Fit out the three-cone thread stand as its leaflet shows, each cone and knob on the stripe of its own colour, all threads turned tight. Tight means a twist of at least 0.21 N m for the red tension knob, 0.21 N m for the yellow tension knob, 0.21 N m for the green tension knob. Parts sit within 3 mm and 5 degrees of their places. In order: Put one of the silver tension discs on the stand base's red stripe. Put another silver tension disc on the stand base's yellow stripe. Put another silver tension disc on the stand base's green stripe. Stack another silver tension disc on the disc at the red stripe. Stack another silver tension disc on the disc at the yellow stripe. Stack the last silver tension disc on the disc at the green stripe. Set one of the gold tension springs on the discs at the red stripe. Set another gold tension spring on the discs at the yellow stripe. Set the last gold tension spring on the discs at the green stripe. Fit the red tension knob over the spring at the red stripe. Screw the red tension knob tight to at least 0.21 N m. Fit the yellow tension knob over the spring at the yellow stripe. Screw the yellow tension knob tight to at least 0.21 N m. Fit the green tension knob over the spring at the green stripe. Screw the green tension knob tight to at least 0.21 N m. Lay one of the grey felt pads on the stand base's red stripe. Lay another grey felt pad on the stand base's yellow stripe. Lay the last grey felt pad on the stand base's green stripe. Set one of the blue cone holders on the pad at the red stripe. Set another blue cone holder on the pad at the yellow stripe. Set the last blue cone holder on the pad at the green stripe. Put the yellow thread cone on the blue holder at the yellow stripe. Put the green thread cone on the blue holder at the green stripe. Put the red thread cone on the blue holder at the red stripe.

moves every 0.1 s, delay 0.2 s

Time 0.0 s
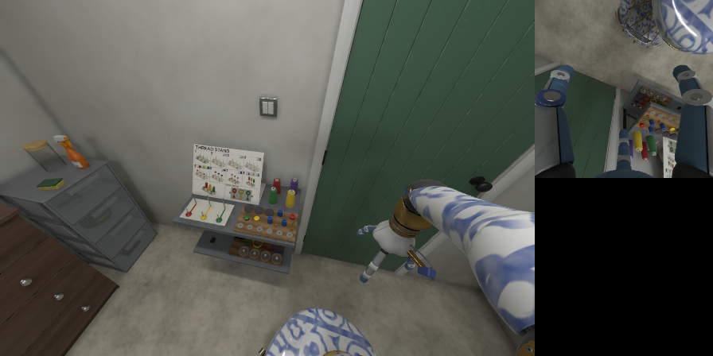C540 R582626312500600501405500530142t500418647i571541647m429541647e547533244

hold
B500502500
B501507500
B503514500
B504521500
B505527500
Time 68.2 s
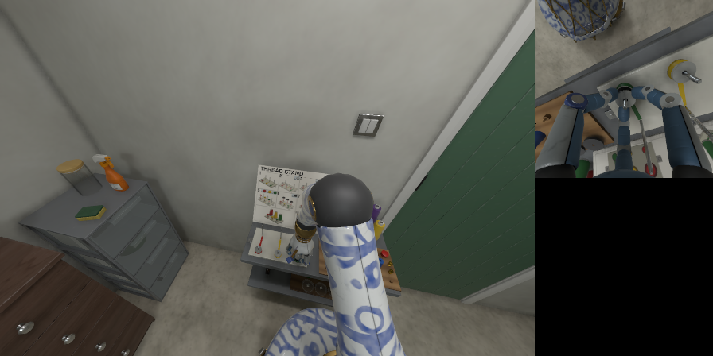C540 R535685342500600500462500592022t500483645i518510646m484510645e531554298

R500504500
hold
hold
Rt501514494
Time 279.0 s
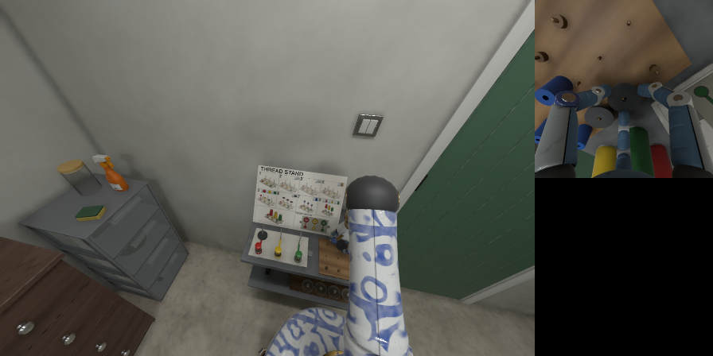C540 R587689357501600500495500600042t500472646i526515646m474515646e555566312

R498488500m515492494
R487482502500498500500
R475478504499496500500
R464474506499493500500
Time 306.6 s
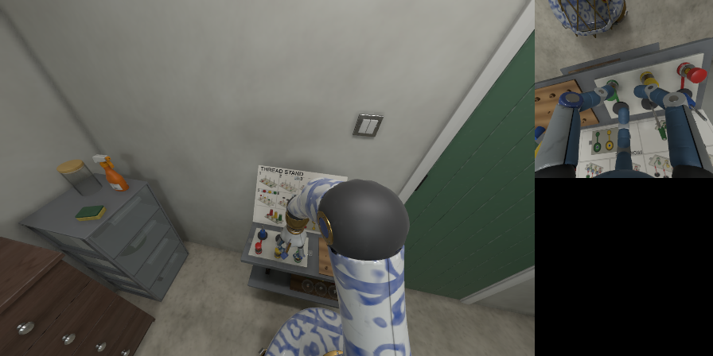C540 R530665336500600501445499584034t500475647i522513646m478513646e534541280

R550498489e518497496
R552500495e516500503
R552502501
R551504506
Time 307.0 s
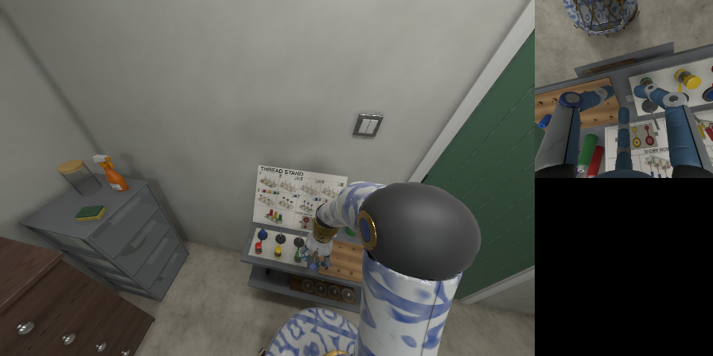C540 R551664330500600501445499584034t500475647i522513646m478513646e542540278

R551505510500501500500
R550506513
R549507516
R548508519
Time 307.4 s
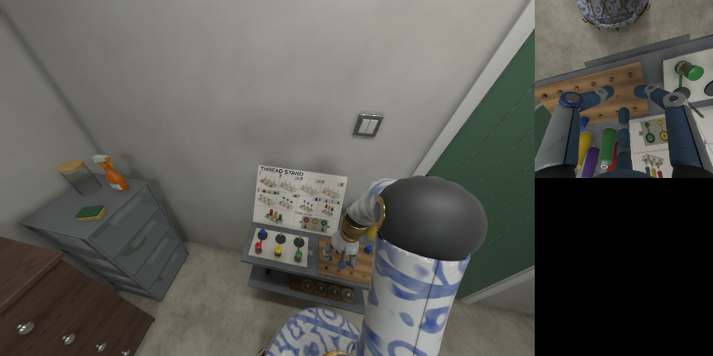C540 R574665332499600500446500584034t500475647i522513646m478513646e550543285

R547508521
R546509523
R545509524
R544509523
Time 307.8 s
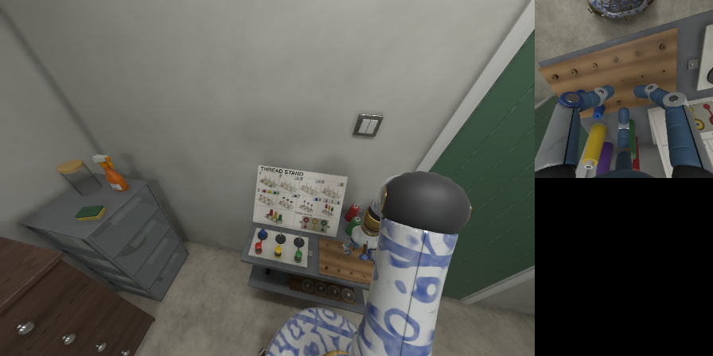C540 R595669341499600500446500584034t500475647i522513646m478513646e561551296

R539511521e520525520
R532514517e516524518
R519513511
R507510504
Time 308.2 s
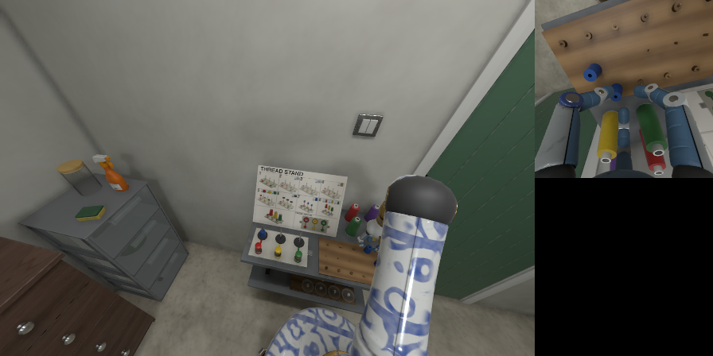C540 R613673350500600499446500584034t500475647i522513646m478513646e570562305

R500506500
R499502500
hold
hold
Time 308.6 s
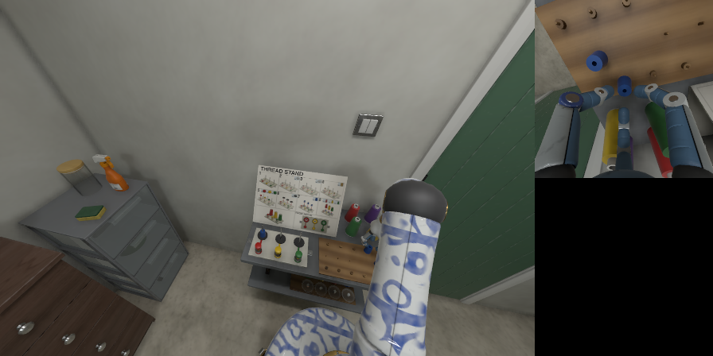C540 R616677352500600500446500584034t500475647i522513646m478513646e571564306

hold
R499504500
R499509500
R500514499
R500515499
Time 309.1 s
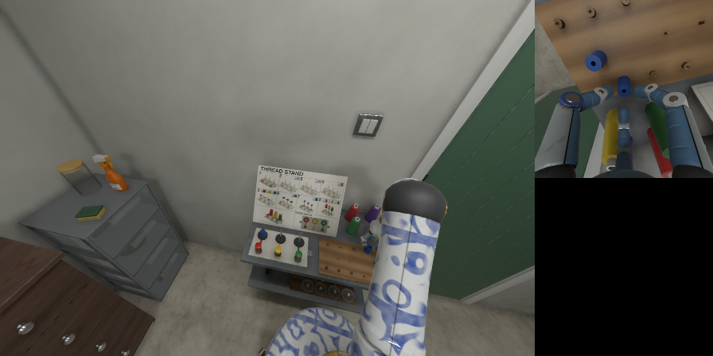C540 R616678352500600500446500584034t500475647i522513646m478513646e572565307

R499512500
R499507500
R500504500
hold
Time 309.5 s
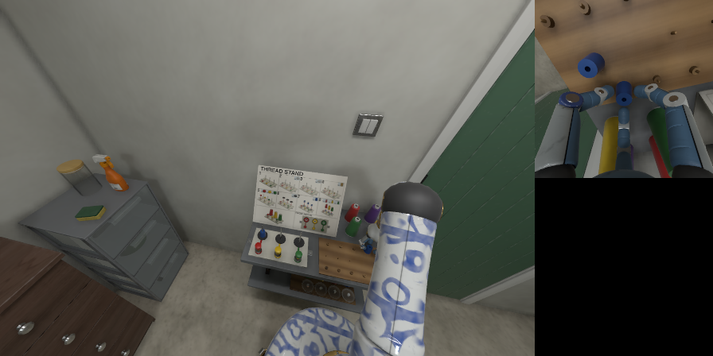C540 R616684352500600500446500584034t500475647i522513646m478513646e573568309

hold
hold
Rt500505500i496498500m503498500
hold
Rt500505500i496498500m503498500
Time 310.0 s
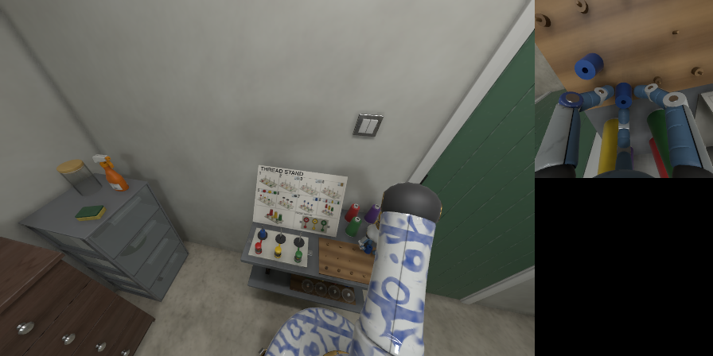C540 R616685352500600500446500584033t500476647i521512646m478513646e573568309

Rt500505500i496497500m503498500
Rt500505500i496497500m503498500
Rt500505500i496497500m503498500
Rt500500499i501500500m504498501
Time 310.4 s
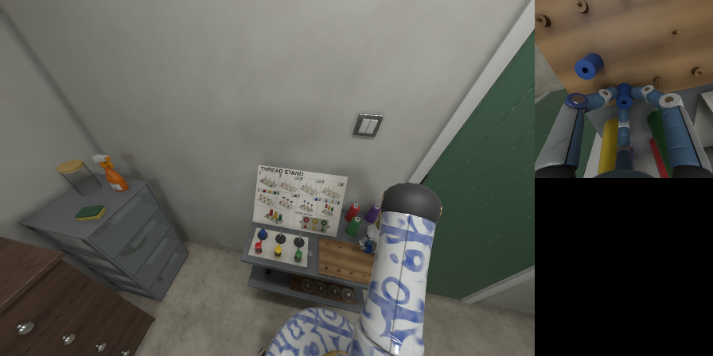C540 R616685352500600500446500584023t500482647i517510647m482510646e573568309

Rt500504498i495497498m503498499
Rt500510495i488493493m510494494
Rt500513495i485491492m512493493
R500497500
R500492500t500511495
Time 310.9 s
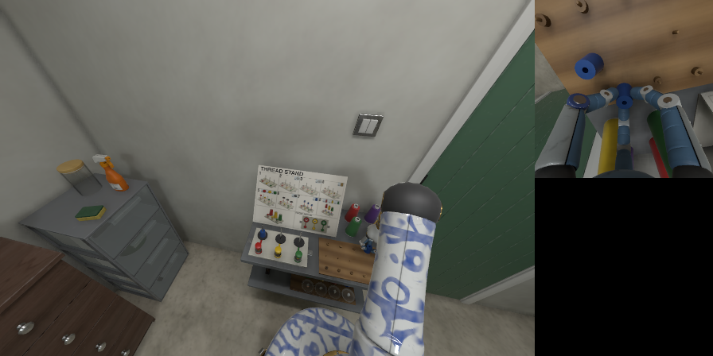C540 R616685352500600500446500584020t500484646i516510646m484509646e573568309

R495486500
R485481502
R473478504
R463477506
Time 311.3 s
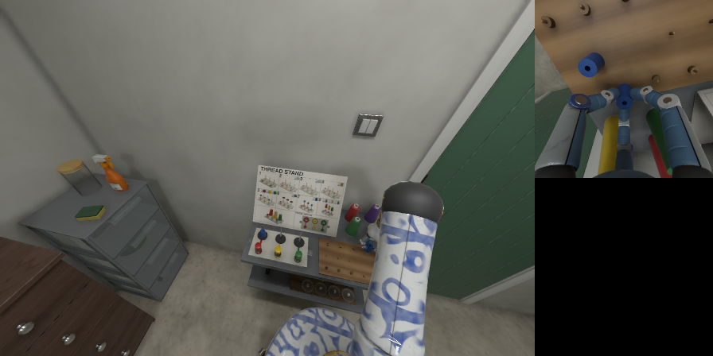C540 R614680352500600500446500584019t500484647i515510646m484510646e570564307

R457478507
R454479507
R453481507
R453484507i487490493
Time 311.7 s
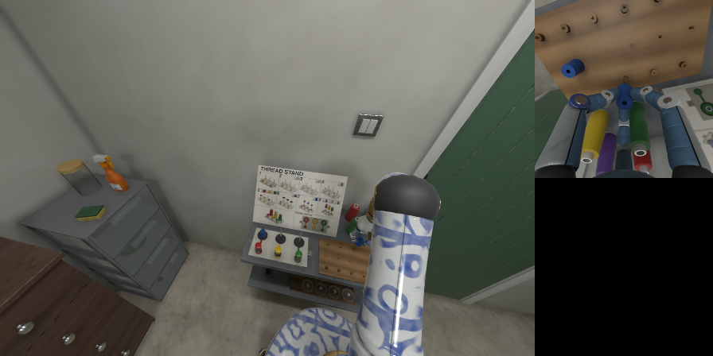C540 R598671354501600500446500584019t500484647i515510646m484510646e559556302

R452487507e472491493
R451490507
R451490508
R452490507
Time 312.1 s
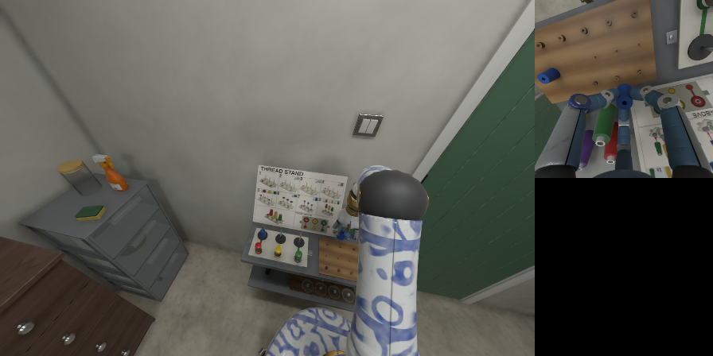C540 R577665358500600500446500584019t500484647i515509646m484510646e547552299

R451491507
R451494508500501500500
R451497508
R450498507
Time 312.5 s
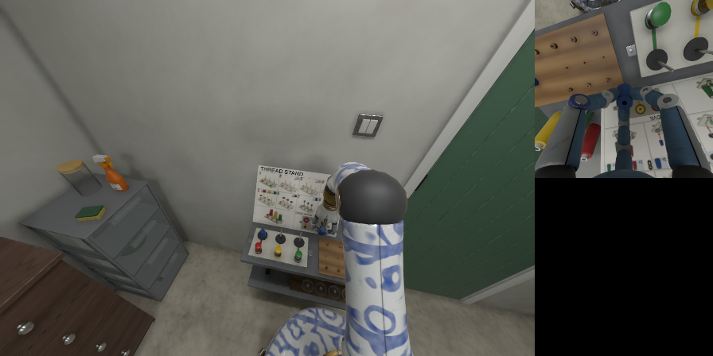C540 R555661361500600500446500584019t500484647i515509646m484510646e538551296

R450498507
R450498508
R454500507e478508502
R460501505
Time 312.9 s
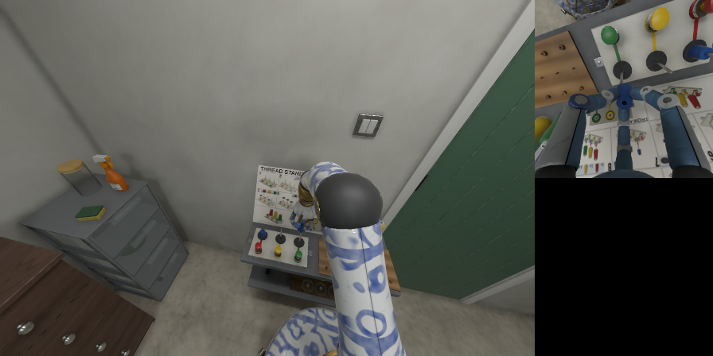C540 R533660364501600500447500585019t500484647i515509646m484510646e529552296

R472502504
R486504502
R496504501
hold
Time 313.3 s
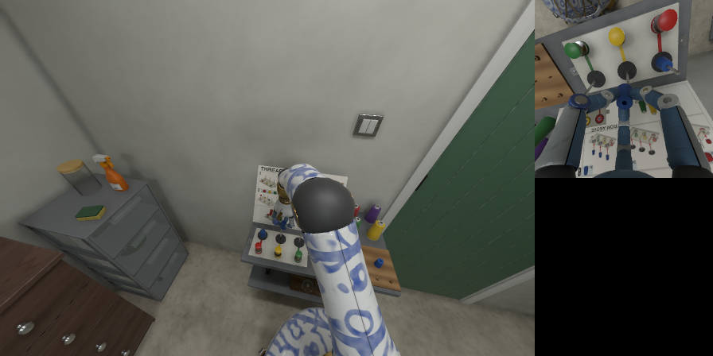C540 R518660366500600500447500585019t500484647i515509646m484510646e523555297

hold
R500500500
R500500500
hold
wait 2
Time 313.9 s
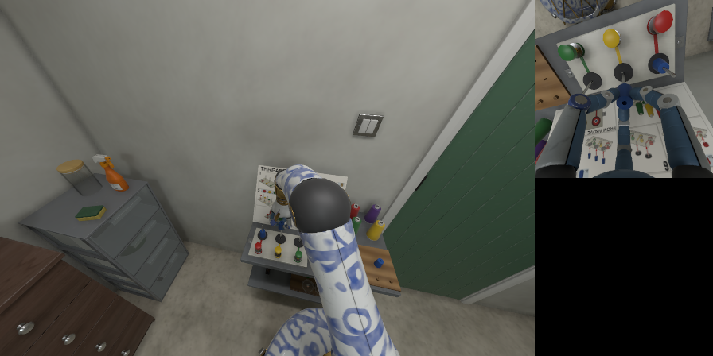C540 R518661366500600500447500585019t500484647i515509646m484510646e523555298

R500500498
R500500497
R500501498
R500502500
R500502500m511492494
R500502500
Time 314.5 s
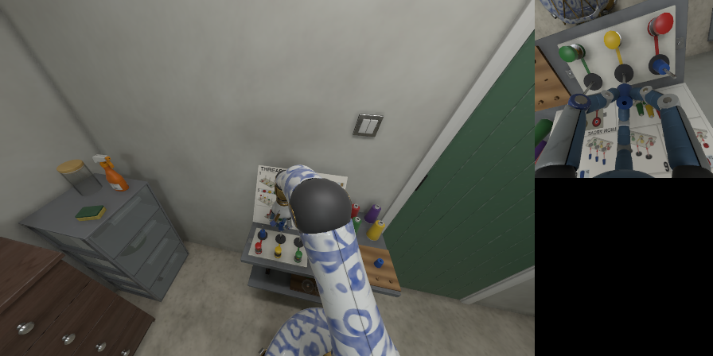C540 R518662366500600500447500585019t500484647i515509646m484510646e523555297

R500502500
R500502500
R501502500
R501502499
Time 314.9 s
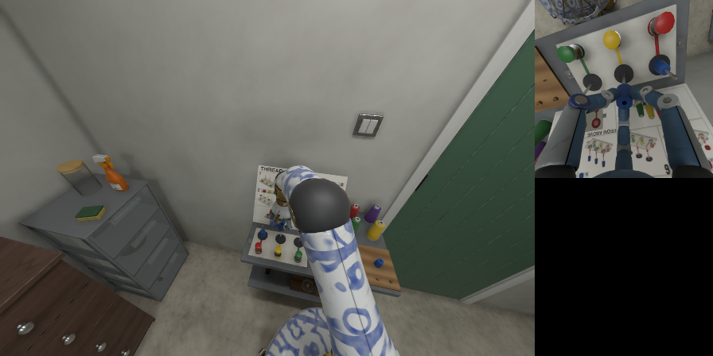C540 R518663366500600500447500585019t500484647i515509646m484509646e523556298

R500502499
hold
R500501500
hold
